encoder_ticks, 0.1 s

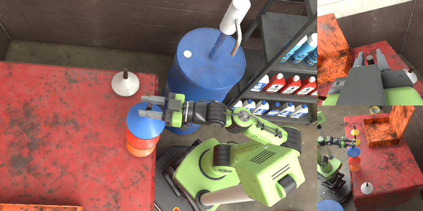R joints -38 -22 -8 108 -6 14 -3, 341 211 447, 78 60 -17, 61 -79 0, 38. Torso joints 177. Camera 144 463 1227, 20 -34 -92, -68 -72 12
1610,1795,1959,3281,1979,2203,2017,38,177

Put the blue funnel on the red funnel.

1612,1792,1959,3306,1979,2181,2014,1,177
